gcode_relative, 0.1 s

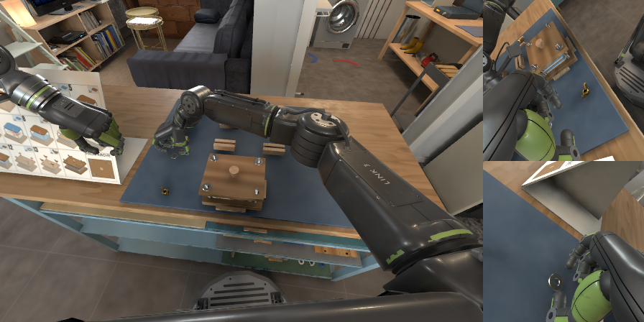R 517 187 19, 0 2 -100, 20 98 2, 20, tips 17 23 106, 17 72 108, 6 43 74, -10 40 66, -22 39 60. L 409 292 146, -1 0 -100, 18 98 0, 17, tips 17 -24 107, 17 -69 108, 7 -43 74, -10 -40 66, -21 -40 59. Base. Head -4 51. Camera 99 -2 482, 63 -4 -78, -7 -100 0

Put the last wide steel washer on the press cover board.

T1 G91 G1 X0.1 Y0.1 Z-3.5 A0.0 B0.0 C0.0 S19.8
T2 G91 G1 X0.0 Y0.0 Z0.0 A0.0 B0.0 C0.0 S17.3
